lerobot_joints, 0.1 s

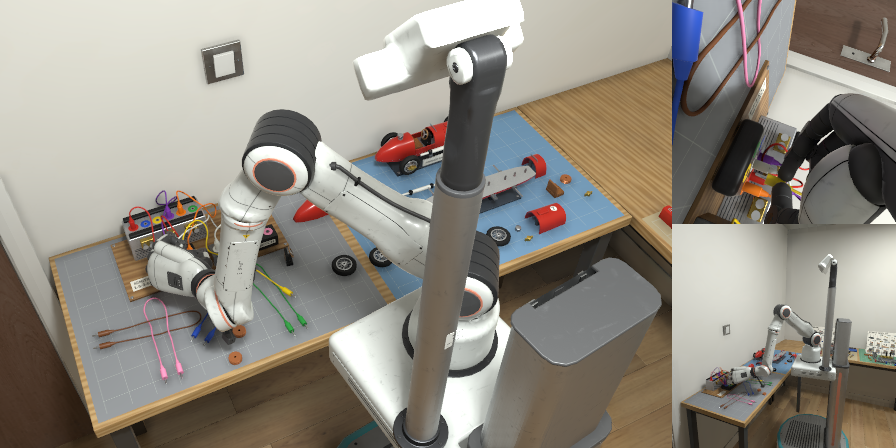R joints -47 46 121 65 -77 -64, 608 293 79, 79 -50 -35, 53 85 1, 0, tips 25 52 155, 26 77 157, 10 64 89, -14 61 80, -31 59 72. Torso joints 579. Base. Camera -463 567 1269, 58 -36 -73, -54 -84 -1
{"j1.pos": -47.2, "j2.pos": 46.4, "j3.pos": 121.1, "j4.pos": 65.1, "j5.pos": -76.6, "j6.pos": -64.0, "grip.pos": 0, "thumb_x.pos": 25.2, "thumb_y.pos": 51.9, "thumb_z.pos": 154.8, "index_x.pos": 26.4, "index_y.pos": 77.3, "index_z.pos": 157.1, "middle_x.pos": 9.6, "middle_y.pos": 64.1, "middle_z.pos": 88.7, "ring_x.pos": -14.3, "ring_y.pos": 61.0, "ring_z.pos": 79.6, "little_x.pos": -31.4, "little_y.pos": 58.9, "little_z.pos": 72.3, "t1.pos": 579.2, "forward.pos": 0.0, "left.pos": 0.0, "turn_left.pos": 0.0}

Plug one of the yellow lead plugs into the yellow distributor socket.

{"j1.pos": -47.1, "j2.pos": 47.6, "j3.pos": 120.7, "j4.pos": 64.8, "j5.pos": -77.0, "j6.pos": -63.1, "grip.pos": 0, "thumb_x.pos": 26.0, "thumb_y.pos": 57.2, "thumb_z.pos": 152.5, "index_x.pos": 27.2, "index_y.pos": 72.3, "index_z.pos": 154.9, "middle_x.pos": 9.6, "middle_y.pos": 64.1, "middle_z.pos": 88.6, "ring_x.pos": -14.6, "ring_y.pos": 61.2, "ring_z.pos": 79.2, "little_x.pos": -30.8, "little_y.pos": 58.9, "little_z.pos": 72.4, "t1.pos": 579.2, "forward.pos": 0.0, "left.pos": -0.1, "turn_left.pos": 0.0}
